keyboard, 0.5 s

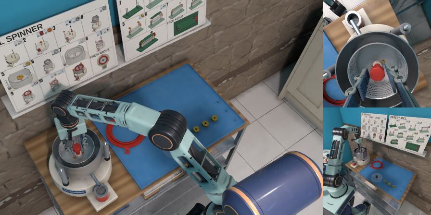R -242 1244 678, 1 100 0, -92 1 -38, 41. Base. Camera 1445, 5 82 57, 100 -6 0

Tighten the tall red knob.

> a1 q11 x41
